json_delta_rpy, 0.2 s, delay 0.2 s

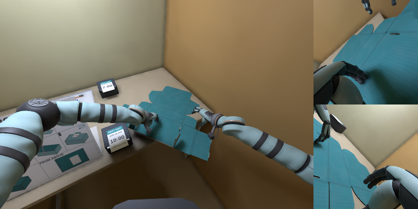R 524 -239 857, 34 17 -92, 84 38 38, 63, tips 13 1 105, 18 77 105, 3 77 105. L 520 4 814, 1 -1 -100, -78 63 -1, 63, tips 11 -1 104, 18 -77 106, 3 -76 105. Base. Head -2 40. Camera 134 -4 1383, 69 -3 -72, -3 -100 0

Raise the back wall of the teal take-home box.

{"right": {"position": {"x": -0.8, "y": -1.0, "z": -4.3}, "rotation": {"roll": 0.9, "pitch": -1.6, "yaw": 2.9}}, "left": {"grip": 0.77, "middle": {"middle_x": 1.1, "middle_y": 0.1, "middle_z": -0.4}}}
